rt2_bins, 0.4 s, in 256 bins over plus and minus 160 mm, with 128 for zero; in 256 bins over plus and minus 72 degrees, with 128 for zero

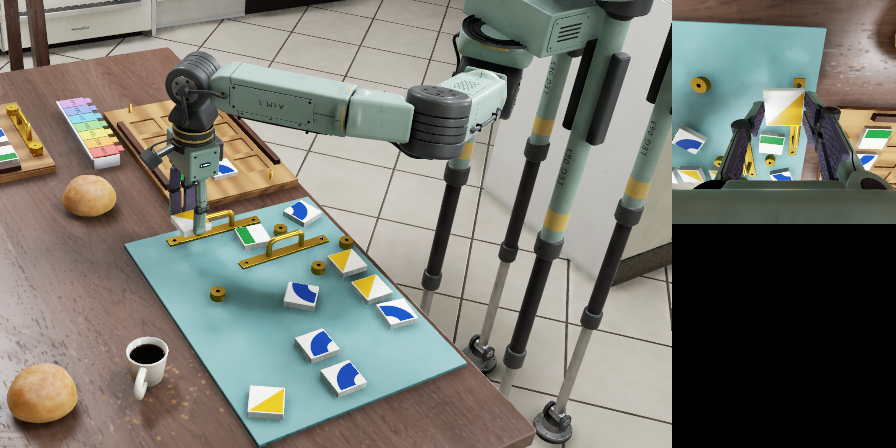R 776 -75 79, 0 0 -100, -2 -100 0, 49. Base. Camera 1369 1023 986, -51 -63 -59, -82 57 11

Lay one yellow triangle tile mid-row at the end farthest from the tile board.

0 99 63 129 128 128 127 163 128 128 128
